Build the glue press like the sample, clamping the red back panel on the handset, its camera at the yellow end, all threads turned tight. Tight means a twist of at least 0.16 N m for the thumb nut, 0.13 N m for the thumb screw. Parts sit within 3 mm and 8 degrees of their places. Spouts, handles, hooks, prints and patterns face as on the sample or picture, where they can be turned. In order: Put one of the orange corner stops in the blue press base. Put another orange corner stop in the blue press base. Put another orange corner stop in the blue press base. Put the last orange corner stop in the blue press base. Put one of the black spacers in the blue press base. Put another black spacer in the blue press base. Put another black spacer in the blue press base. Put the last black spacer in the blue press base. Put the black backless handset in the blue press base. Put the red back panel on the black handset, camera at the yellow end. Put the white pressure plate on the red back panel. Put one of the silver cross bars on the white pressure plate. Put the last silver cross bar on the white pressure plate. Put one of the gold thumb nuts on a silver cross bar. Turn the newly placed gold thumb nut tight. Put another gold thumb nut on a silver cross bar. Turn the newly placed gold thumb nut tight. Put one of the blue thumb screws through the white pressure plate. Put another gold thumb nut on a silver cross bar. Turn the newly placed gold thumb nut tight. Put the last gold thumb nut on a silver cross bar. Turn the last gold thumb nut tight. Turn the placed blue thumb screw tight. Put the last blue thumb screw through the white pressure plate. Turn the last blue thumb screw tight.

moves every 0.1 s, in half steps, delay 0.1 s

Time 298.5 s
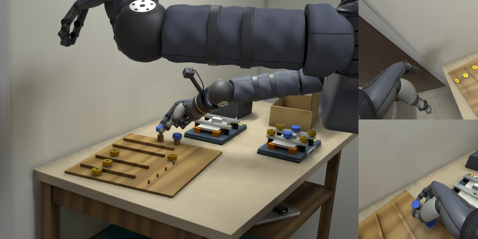C517 R497636667433573489486502599013t516527624i515564626m507545563r490543556l478542550e611584645 L461558566500600500595500470096t515512623i521394624m504394625r487393622l472396602e490538483

R500510500
R500508500
R500506500
R500504500
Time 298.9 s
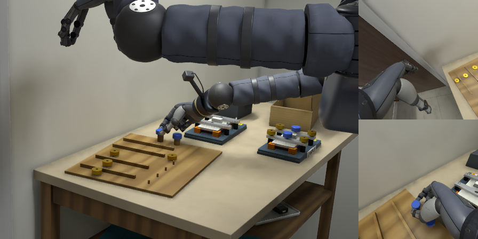C517 R497638667433573489486502599013t516527624i515564626m507545563r490543556l478542550e611585644 L461558566500600500595500470096t515512623i521394624m504394625r487393622l472396602e490538483

R500502500
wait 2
Rt501506499i501494498
Rt500500501i500499500
R499500498t500499500i500502500
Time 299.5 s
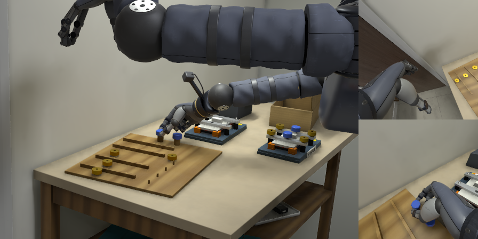C517 R497638667433573489486502599014t516526624i515564625m507545563r490543556l478542550e611585644 L461558566500600500595500470096t515512623i521394624m504394625r487393622l472396602e490538483

Rt500498499i500503500
Rt500497499i500504500
R500500500t500493500i500509500m500499503r500499502l500499501
Rt500495500m500499507r500496504l501498505
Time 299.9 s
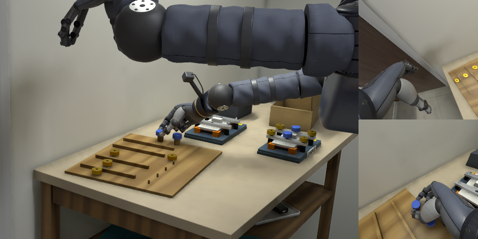C517 R497638667433573489486502599019t516523624i515568626m507545563r490543556l478542550e611585644 L461558566500600500595500470096t515512623i521394624m504394625r487393622l472396602e490538483

Ri500505500m500498507r500499505l500499504
Rm500500506r500499503l501499506
Rm500500505r500501505
Rl501499504
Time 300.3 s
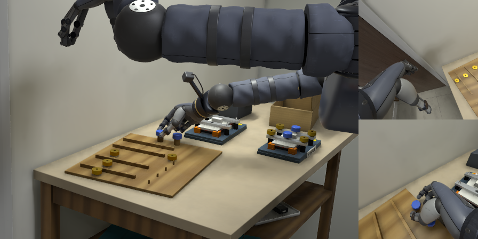C517 R497638667432573489486502599025t516519624i515575626m507543571r490541561l478540556e611585644 L461558566500600500595500470096t515512623i521394624m504394625r487393622l472396602e490538483

R500498500l500500502
R500492500r500500502l500500501
R500484500
R500476500502498496500r500499501
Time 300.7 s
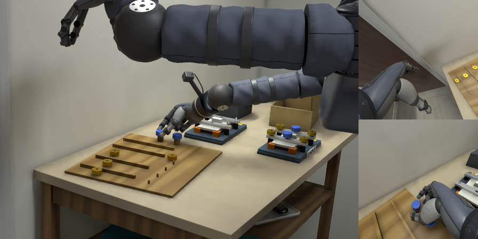C517 R497637667432573489486502599025t516519624i515575626m507543574r490541565l478540559e611584645 L461558566500600500595500470096t515512623i521394624m504394625r487393622l472396602e490538483

R497470499506496487500r500499501e490472521
R496468498508494476500
R492470495508492468500
R488476489507490467500
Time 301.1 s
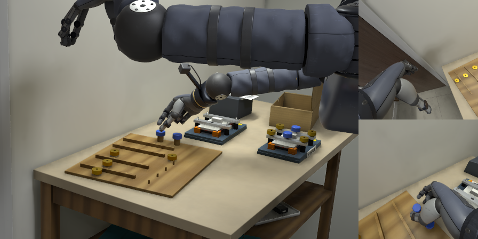C517 R496631667443581490483500599025t516519624i515575626m507543574r490540566l479540559e607579649 L461558566500600500595500470096t515512623i521394624m504394625r487393622l472396602e490538483

R485480481507490467500
R481484474507492467500
R475488466509492466500
R472494456509490466500
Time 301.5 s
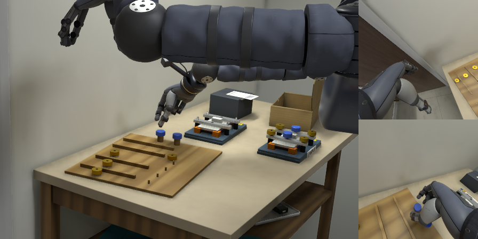C517 R494628662465593492476500597025t516519624i515575626m507543574r490540566l479540559e595578648 L461558566500600500595500470096t515512623i521394624m504394625r487393622l472396602e490538483

R468498451509490466500
R466498451510490467500
R468498454510492467500
R478498467510494475500
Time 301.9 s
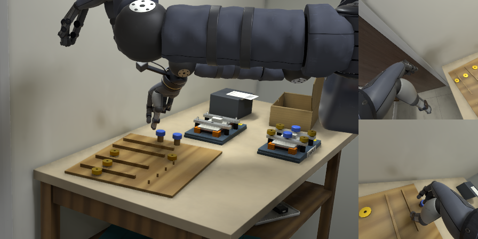C517 R488628652490599497469500595025t516519624i515575626m507543574r490540566l479540559e578580642 L461558566500600500595500470096t515512623i521394624m504394625r487393622l472396602e490538483

R489498483504496488500
hold
hold
R503500501
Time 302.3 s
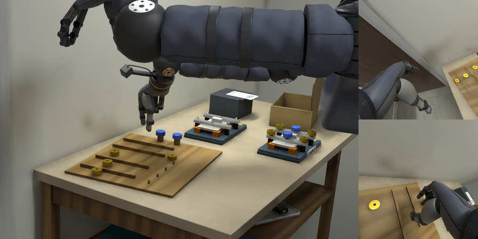C517 R486627649499600500467500594025t516519624i515575626m507543574r490540566l479540559e575580641 L461558566500600500595500470096t515512623i521394624m504394625r487393622l472396602e490538483

Ri500501500m500500501
Rt499493501i501509501m499501512
Rt499482501i504518501m498514535
Rt500474500i505526499m499537547
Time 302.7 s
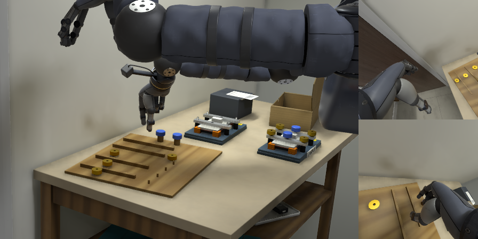C517 R486627649499600499467500594032t515515625i516580626m506543582r490540566l479540559e575580641 L460559566500600500595500470096t515512623i521394624m504394625r487393622l472396602e490538483

Rt500476498i506521498m501557537
R500500500i505512497m502547516
Rm501528502
hold
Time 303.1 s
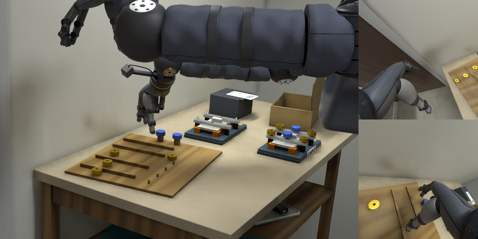C517 R486627649499600499467500594096t515489623i523603625m506600626r490540566l479540559e575580641 L461559566500600500595500470096t515512623i521394624m504394625r487393622l472396602e490538483

Rm500504499
R493490493t500508502i501494500m500491500
R477474479500498500500t500512502i501491500m500489500e475488495
R457470459502496499500t500515501m500489500
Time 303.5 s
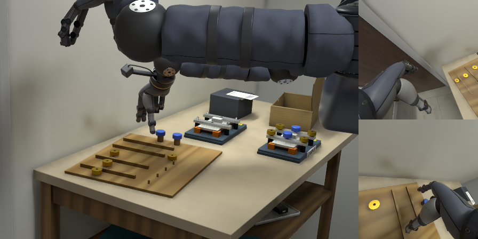C517 R485626648499600499467500594092t515492624i524598626m506600626r490540566l479540559e573579640 L461558567500600500595500470096t515512623i521394624m504394625r487393622l472396602e490538483

R437482441502494499500t500511500i500492499m500489500
R428506434500492500500t500509500i500490500m500488500
R435532440500490500500t500511500i500489500m500488500
R453544457502492499500t500511500i500488500m500488500
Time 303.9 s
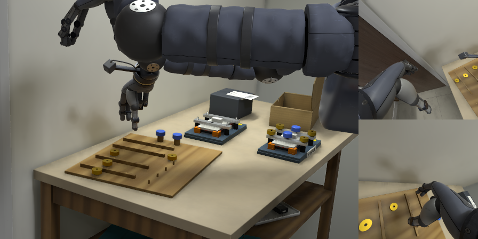C517 R471625636500600500462500593064t515507625i524585626m506585626r490540566l479540559e559579630 L460559566500600500595500470096t515512623i521394624m504394625r487393622l472396602e490538483

R476542478t500509500i500488500m500488500
R492534491500498500500t500509500i500495500m500494500
R498524497t500504500i500498500
R499514498t500503499i500496499m500497499r500500499
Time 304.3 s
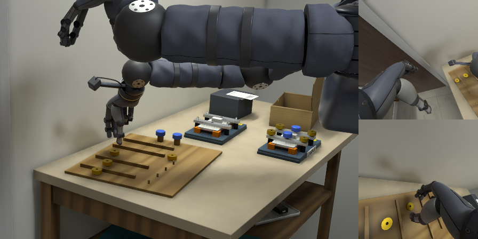C517 R466633631501600500459500591040t515519625i524574626m506574626r490540566l479540559e556581625 L461558566500600500595500470096t515512623i521394624m504394625r487393622l472396602e490538483

Rt500502500i500497500m500497500r499500500
Rt500503499m500498499r499500500
Rt501508499i499497500m500497499r500500498l500500499
Rt500501500i499500500m501500500r501500500l500499500
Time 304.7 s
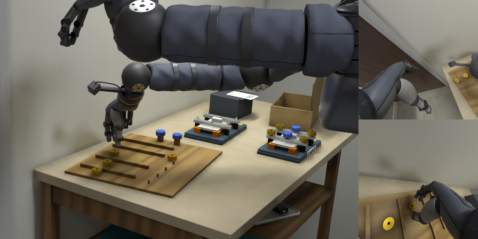C517 R466634631500600500459500591034t515522624i524571626m506571625r489540566l478540559e556582625 L461559566500600500595500470096t515512623i521394624m504394625r487393622l472396602e490538483

Rm500501501
Ri500501500
Rt500499500
hold
R500504500
R499512503
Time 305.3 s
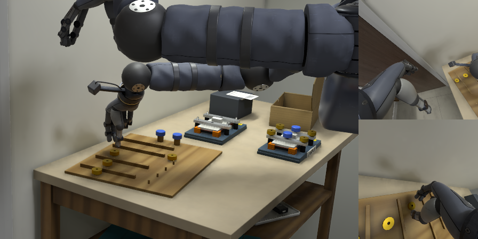C517 R466634631500600500459500591033t515523624i523571625m506571626r491540566l478539559e556582625 L461558566500600500595500470096t515512623i521394624m504394625r487393622l472396602e490538483

R499518503500498500500
R498522501
R500522500
R500520500e499500498
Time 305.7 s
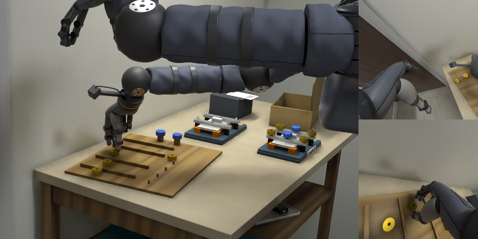C517 R466638631500600500458500591033t515523624i523571625m506571626r491540566l478539559e556583624 L461558566500600500595500470096t515512623i521394624m504394625r487393622l472396602e490538483

R500516500
R500510500
R500508500
hold
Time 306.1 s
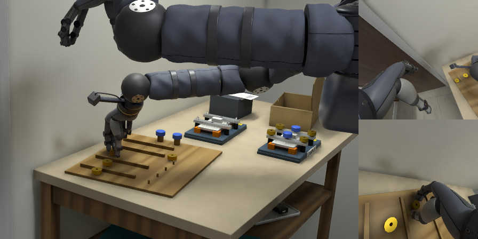C517 R466642631500600500458500591033t515523624i523571625m506571626r491540566l478539559e556583623 L461558566500600500595500470096t515512623i521394624m504394625r487393622l472396602e490538483

hold
hold
Rt500505500i501495500m500494500
hold
Ri500495500m500494500
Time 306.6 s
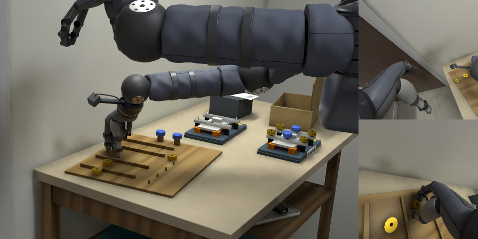C517 R466642631500600500458500591026t515526624i524567626m506567626r491540566l478539559e556583623 L461558566500600500595500470096t515512623i521394624m504394625r487393622l472396602e490538483

Rt500504500i500494500m500494500
Rt500504500i500495500m500494500
Rt500501500i500494500m500494500
Rt500503499i499498499m500499499
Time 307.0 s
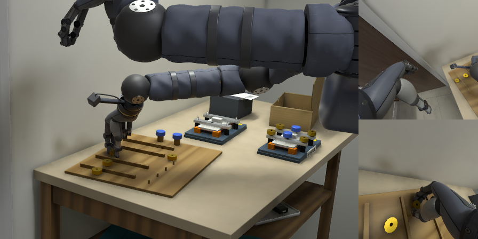C517 R466642632500600500458500591020t515527625i524562626m506562626r491540566l478539559e556583623 L461558566500600500595500470096t515512623i521394624m504394625r487393622l472396602e490538483

Rt500508498i499497499m500498498r499500499l501501499
Rt501514496i499497498m500497497r500500497l501501497
Ri499495499m500495498r500500497
Ri499494498m500494498r500500497l501500497
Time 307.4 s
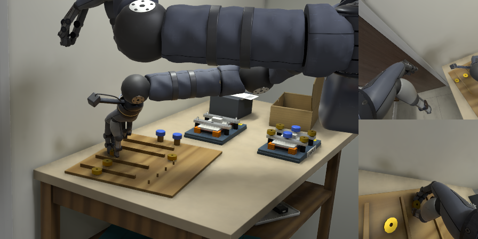C517 R466642632500600500458500591018t515529624i524563626m506562625r490540563l479540557e556583623 L461559566500600500595500470096t515512623i521394624m504394625r487393622l472396602e490538483

Ri499493498r500500497l500500498
Rr500500497l500500498
Rr500500497l500500498
hold
R504482502500498500500r500501498l500501498
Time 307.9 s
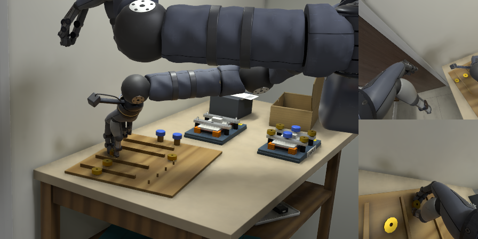C517 R466642632500600500458500591018t515529624i524562626m506562625r490540559l479540554e556583623 L461559566500600500595500470096t515512623i521394624m504394625r487393622l472396602e490538483

R507452507500494500500
R521436525500490500500
R541438548500484500500r499501498l500501499
R560454566500480500500
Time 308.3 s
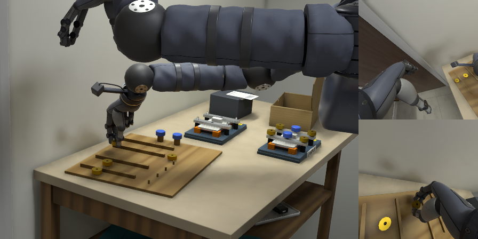C517 R469632635500600500453500588018t515529624i524562626m506562625r491541558l479541552e562580632 L460559566500600500595500470096t515512623i521394624m504394625r487393622l472396602e490538483

R568470578498478501500e585474576
R572486582500478500500t501511498r500502499l500501499
R571494583500478500500
R571498580499478498500
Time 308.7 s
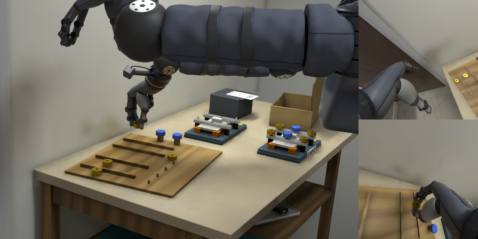C517 R484627652500600501439499580018t515529624i524562625m506562625r490542556l478542551e582575647 L461558567500600500595500470096t515512623i521394624m504394625r487393622l472396602e490538483

R572498582500480500500
R571498583500480500500
R571500583500478500500
R571500583500478500500
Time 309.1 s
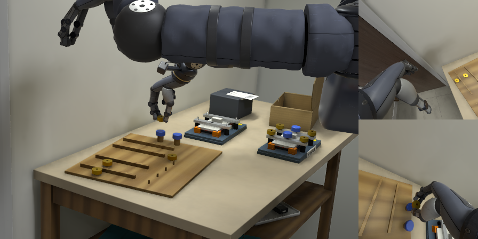C517 R499626670500600500427500569018t515529624i524562625m506562625r490543556l478542551e600566655 L461558566500600500595500470096t515512623i521394624m504394625r487393622l472396602e490538483

R572502582500480500500
R570502581498480501500
R566504576500480500500
R556506564500484500500
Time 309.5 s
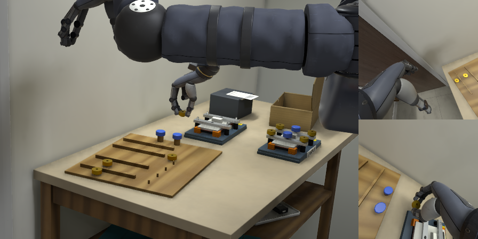C517 R515627688500600500417500556018t515529624i524562625m506562625r490543556l478542551e612557658 L461558566500600500595500470096t515512623i521394624m504394625r487393622l472396602e490538483

R538510544500490500500
R525512527500494500500
R515508516500496500500
R508504509
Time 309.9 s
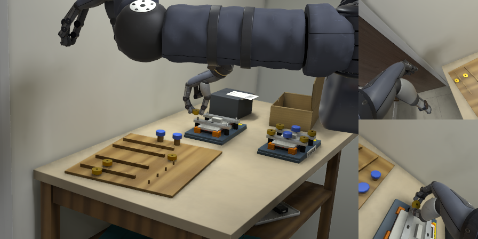C517 R522629697500600500413500550018t515529625i524562625m506562625r490543556l478542551e615555658 L461559566500600500595500470096t515512623i521394624m504394625r487393622l472396602e490538483

hold
hold
Rt502512497
hold
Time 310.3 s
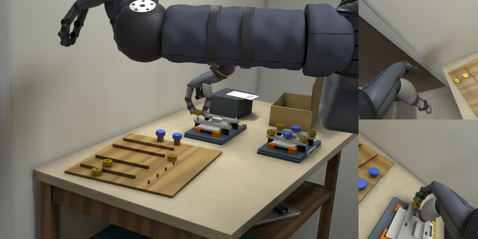C517 R523629698500600500413500550018t515529625i524562625m506562625r490543556l478542551e615555658 L461558566500600500595500470096t515512623i521394624m504394625r487393622l472396602e490538483

hold
R502500499499498498500
R502500499497498499500
R500502500497500499500
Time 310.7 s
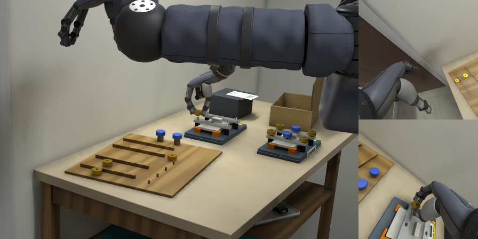C517 R523630697500600499413500549018t516529625i524562625m506561625r490543556l478542551e615555658 L461558566500600500595500470096t515512623i521394624m504394625r487393622l472396602e490538483

R500504500
R500504500e498494501
R502506499
R500508500
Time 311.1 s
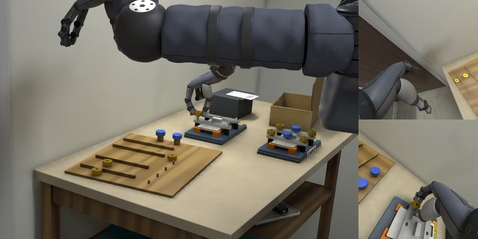C517 R523631697500600498413501549018t516529625i524562625m506561625r490543556l478542551e614555658 L461559566500600500595500470096t515512623i521394624m504394625r487393622l472396602e490538483

R500510500
R500508500
hold
hold
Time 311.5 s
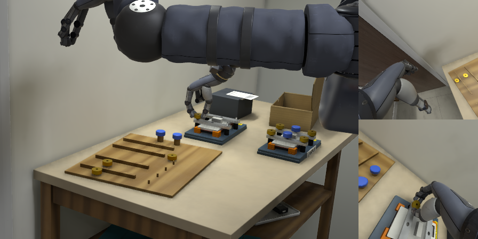C517 R523632697500600499413501549018t516529625i524562625m506561625r490543556l478542551e614556658 L461558566500600500595500470096t515512623i521394624m504394625r487393622l472396602e490538483

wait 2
Rt500509498i499495499m500497499
Rt500503500i500498500m500499500
Rt500499500i500501500m500501500
Rt500498500i500502500m500502500
Rt500497500i500504500m500503500
Rt500496500i500504500m500504500
Rt500493500i500509500m500510500r500498504l500498503
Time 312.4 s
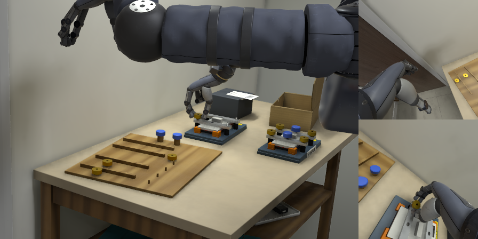C517 R523633697500600498413501549025t516525625i524566626m506565626r490543556l478542551e614556658 L461559566500600500595500470096t515512623i521394624m504394625r487393622l472396602e490538483

Rt500495500r500499504l501497505
Rr500498507l500499503
Rl501499505
Rr500500504
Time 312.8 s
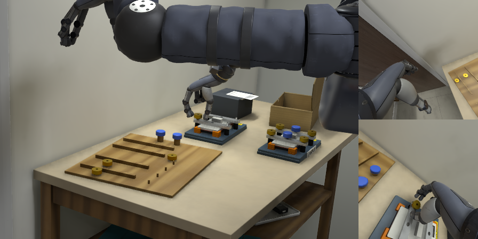C517 R523632697500600498413501549038t516520625i524573626m506573626r490540563l478540555e614556658 L461558566500600500595500470096t515512623i521394624m504394625r487393622l472396602e490538483

Rt499500500r500500502l501499504
R501498502501500502500r500500502
R501496509507500510500
R504492517512500518500
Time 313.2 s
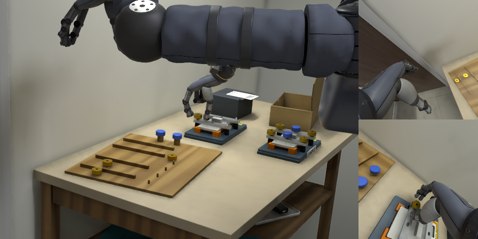C517 R523632698497600501413497549038t515520625i524574626m506574626r490541565l479539559e615555658 L460559566500600500595500470096t515512623i521394624m504394625r487393622l472396602e490538483

R505490523515500523500r500500501
R503492519515500523500
R494496506508500516500
R485498495
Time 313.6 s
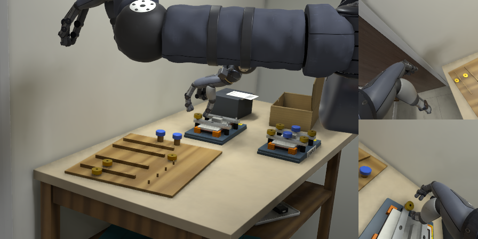C517 R523630702482598510415480548038t515520625i524574626m506574626r490541566l479539559e618554658 L461558566500600500595500470096t515512623i521394624m504394625r487393622l472396602e490538483

R489500490
R497500488
R493500478t503502500
R484500472500500500500t504502500
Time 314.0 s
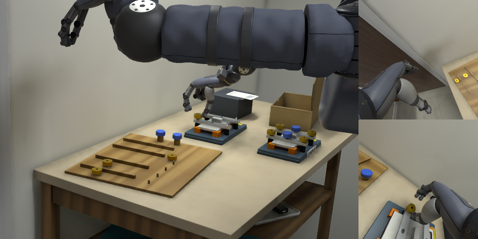C517 R522631700482598510415479548041t511518625i524574626m506574626r490541566l479539559e619554658 L461558567500600500595500470096t515512623i521394624m504394625r487393622l472396602e490538483

R470500479t506503499
R459500496t506506499
R452500515t505509499
R460500531t501510499
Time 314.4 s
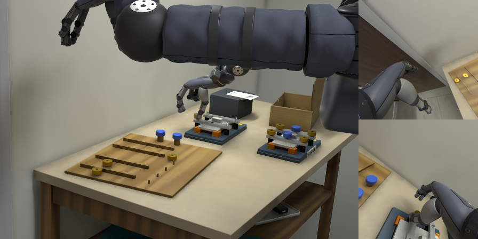C517 R514631698482598510415479548040t519519624i524574626m506574626r490541566l479539559e614559657 L461558566500600500595500470096t515512623i521394624m504394625r487393622l472396602e490538483

R492500546t499506499
R526500550t497500500
R545496521t497497501
R547498484
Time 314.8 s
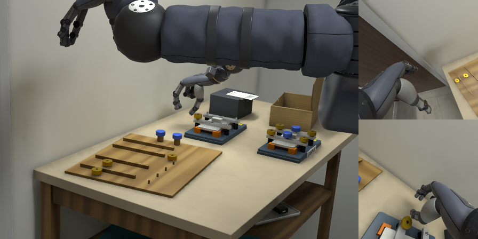C517 R517631706482598510415479548036t516522624i524574626m506574626r490541566l479539559e613558658 L460559567500600500595500470096t515512623i521394624m504394625r487393622l472396602e490538483

R534500468
R516500466
R499500465t502497500
R483500466t504498500
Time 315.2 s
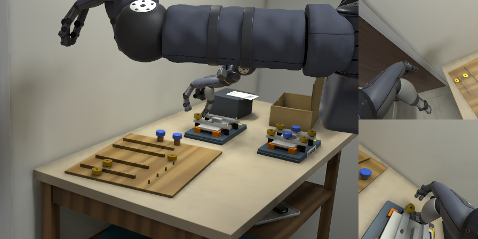C517 R522631700482598510415479548040t511519625i524574626m506574626r490541566l479539559e619554658 L461558567500600500595500470096t515512623i521394624m504394625r487393622l472396602e490538483

R467500479t505501500
R457500497t506504500
R455500515t504507500
R460500531t501509499
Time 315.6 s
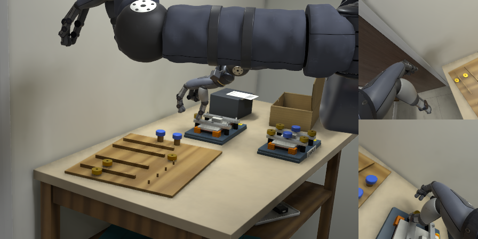C517 R514631698482598510415480548042t519516625i524574626m506574626r490541566l479539559e614559657 L461558566500600500595500470096t515512623i521394624m504394625r487393622l472396602e490538483

R490500547t498507499
R524498551t497502500
R543496522t497499500
R547498484
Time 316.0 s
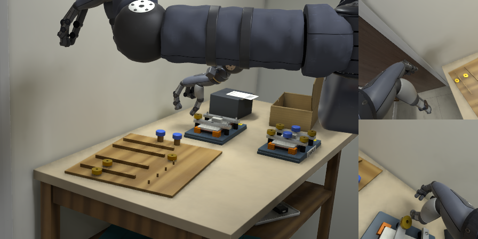C517 R517631706482598510415479548037t516522624i524574626m506574626r490541566l479539559e613559657 L460559567500600500595500470096t515512623i521394624m504394625r487393622l472396602e490538483

R535500465
R516500466
R496502464t502498501
R484500468t504498501
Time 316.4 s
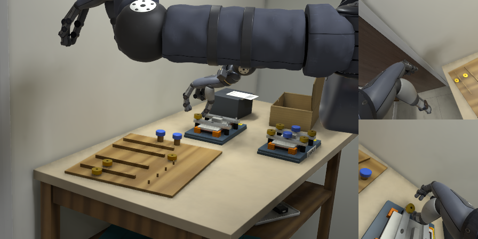C517 R522631700482598510415479548039t511519624i524574626m506574626r490541566l479539559e619555658 L461558567500600500595500470096t515512623i521394624m504394625r487393622l472396602e490538483

R467500479t506500501
R457500497t506504500
R452500515t505507499
R460500531t501509499
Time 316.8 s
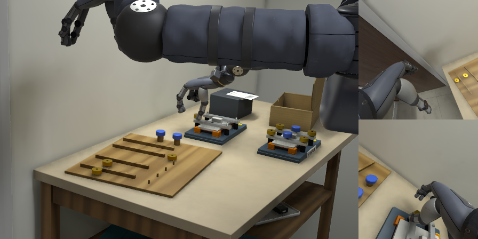C517 R514631698482598510415479548042t519516625i524574626m506574626r490541566l479539559e614560657 L461558566500600500595500470096t515512623i521394624m504394625r487393622l472396602e490538483

R490500547t498507499
R524498551t497502500
R544498519t497499500
R547498484
